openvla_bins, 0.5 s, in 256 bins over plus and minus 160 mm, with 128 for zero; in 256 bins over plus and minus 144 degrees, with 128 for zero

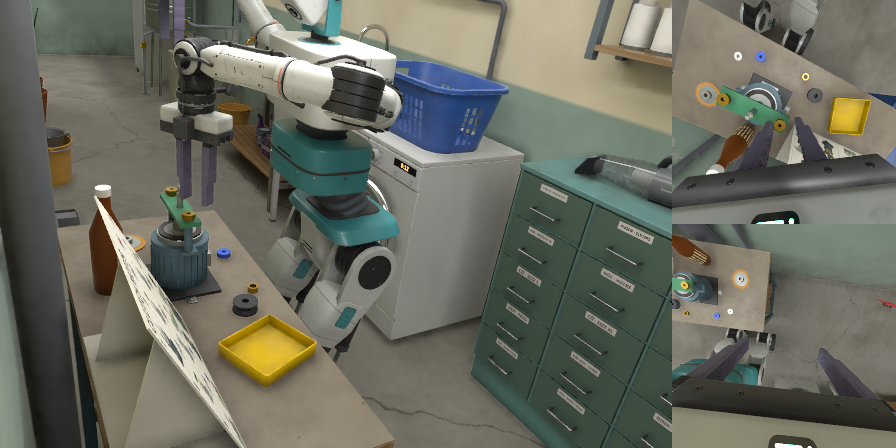R -412 -465 1398, -11 90 43, -48 -43 77, 128. L -267 -55 1069, -11 90 43, 89 28 -36, 41. Base. Camera 1432, 11 -90 -43

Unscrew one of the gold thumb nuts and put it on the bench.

128 128 128 128 128 128 255 116 151 136 128 130 129 81 128 128 128
